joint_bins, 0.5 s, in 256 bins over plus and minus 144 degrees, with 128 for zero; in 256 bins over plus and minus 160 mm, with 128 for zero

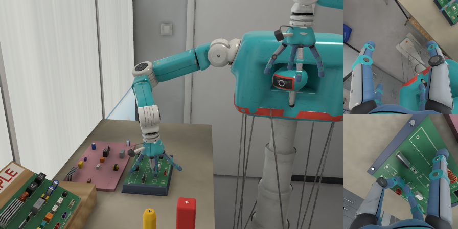R joints -3 72 -16 109 -108 77 16, 307 -471 904, 0 11 -99, -100 -10 -1, 12, tips 0 -12 124, 88 0 115, 0 13 124, -90 0 114. L joints 118 22 -69 81 -63 98 -2, 350 -56 1304, 0 0 -100, 0 -100 0, 126, tips 0 73 123, 73 0 123, 0 -73 123, -73 0 123. Torso joints 572. Base. Camera 1305 -225 1512, -92 -17 -35, -19 98 2

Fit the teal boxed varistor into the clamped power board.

128 128 128 128 128 128 128 0 128 128 128 128 128 128 128 128 128 128 128 128 128 128 128 128 128 128 128 255 128 128 128 128 128 128 128 128 128 128 128 128 128 128 128 128
